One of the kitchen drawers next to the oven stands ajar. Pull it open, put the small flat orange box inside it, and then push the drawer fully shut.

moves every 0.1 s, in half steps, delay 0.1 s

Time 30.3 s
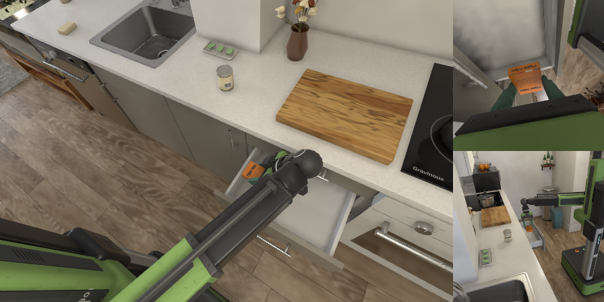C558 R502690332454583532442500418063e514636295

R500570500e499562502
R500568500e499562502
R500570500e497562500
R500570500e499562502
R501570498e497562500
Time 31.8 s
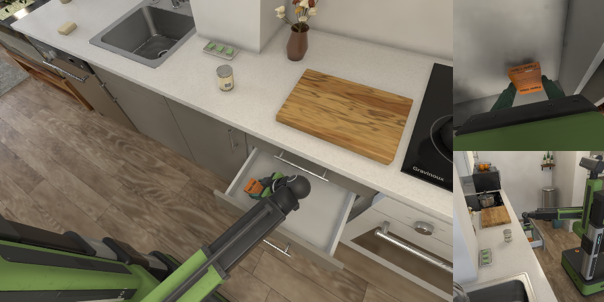C558 R502727332453582533442500418063e514673295

R500522500e500524500
hold
hold
hold
R500502500500500500522
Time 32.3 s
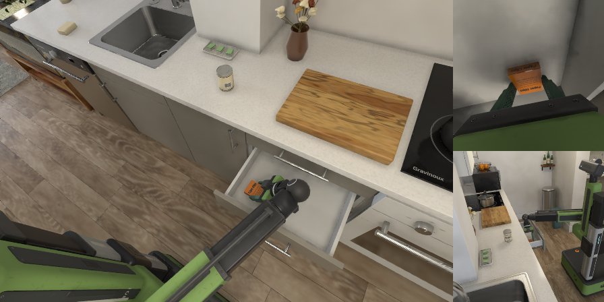C558 R502731332453582533442500418063e514676294

hold
R500500500
hold
hold
hold
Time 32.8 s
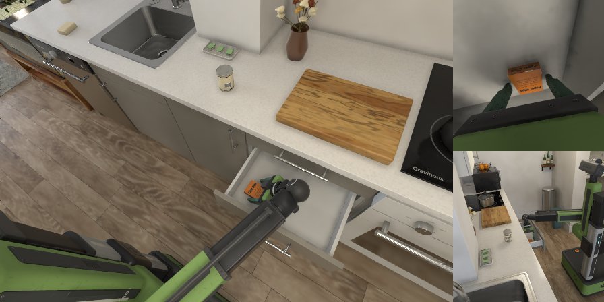C558 R502731332453582533442500418085e514676294

R500498500
R500490500e500490500
R500476500e500476500
R500456500e501460498
R500438500e504446498
R500426500e507440495
R500426500e505438497
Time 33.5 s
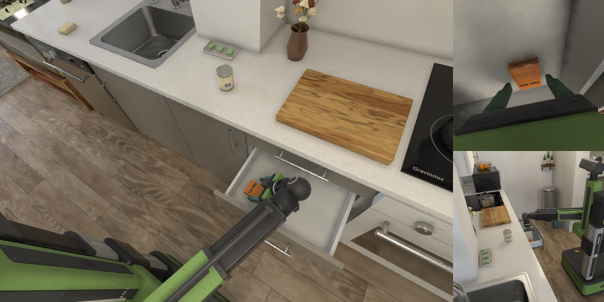C558 R502724332453582533442500418085e515668294

R500428500e503438497
R500430500e501438498
R500430500e501438498
R500430500e501438498
R500430500e501438498
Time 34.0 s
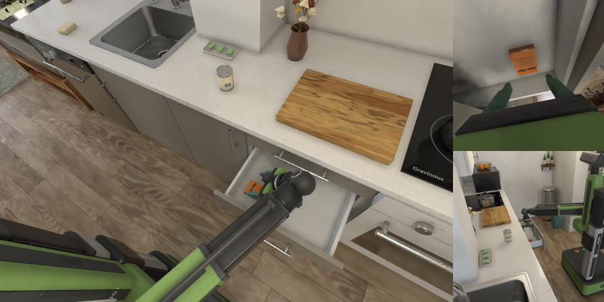C558 R502711332452581534442500418085e515656294

R500438500e496438502
R500454500e495448503
R500472500e495468503
hold
hold
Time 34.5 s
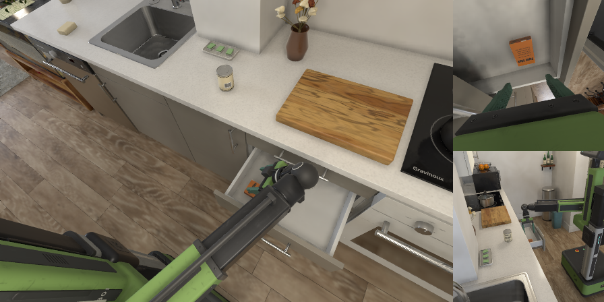C558 R502702332453582533442500418085e514647294

hold
R509500484500508500460
R516500466500516500460
R528500440500530500460
R537500421500538500460
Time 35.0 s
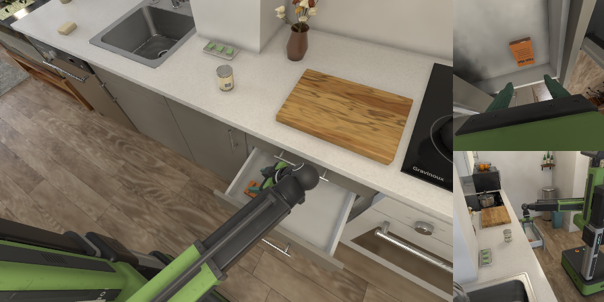C558 R503702331454582534440500420070e514647292

R546500407500546500460
R549500400500548500473
R551500398500550500500
R550500396500550500500
R552500394500550500500
